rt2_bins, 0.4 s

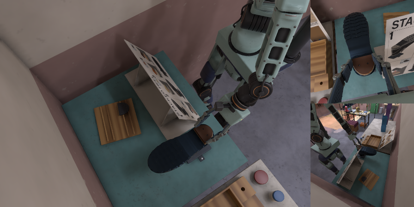R 375 240 204, 56 1 -83, 7 -100 3, 64. Base. Camera 651 408 1130, -16 -36 -92, -88 47 -3

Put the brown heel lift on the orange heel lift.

0 128 128 128 128 127 128 103 128 128 128
